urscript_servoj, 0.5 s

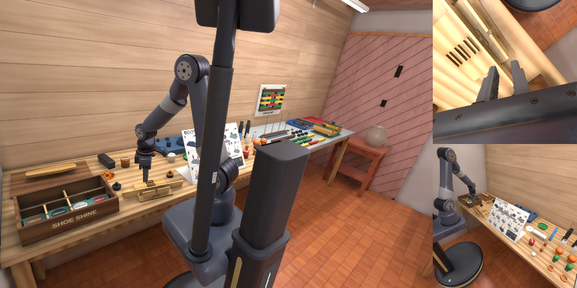R joints -24 29 109 1 42 -41, 382 145 124, 0 1 -100, -90 43 0, 22. Torso joints 505. Base. Camera -440 472 688, 69 -61 -39, -61 -78 12
servoj([-0.4155, 0.4996, 1.9056, 0.0144, 0.7310, -0.7177])
rq_move(204)
set_torso([0.505])
set_base([0.000, 0.000, 0.0000])

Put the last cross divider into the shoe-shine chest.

servoj([-0.2386, 0.5488, 2.0161, 0.0008, 0.5708, -1.1946])
